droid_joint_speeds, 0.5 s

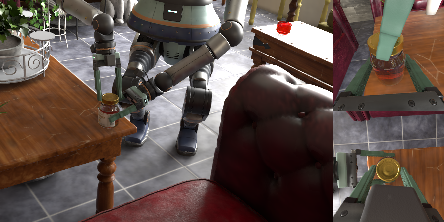R joints 70 35 -81 85 70 -67 15, 549 -134 105, 27 20 -94, 59 -81 -1, 58. L joints 65 2 -119 61 131 24 138, 556 -138 41, 62 -70 -35, -75 -66 -1, 69. Torso joints 20. Camera 1834 163 779, -88 -7 -47, -14 98 11

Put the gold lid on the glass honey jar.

[0.00, 0.00, 0.00, 0.00, 0.00, 0.00, -0.01, 0.08, 0.00, 0.00, 0.00, 0.00, 0.00, 0.00, 0.00, 0.26, 0.000]
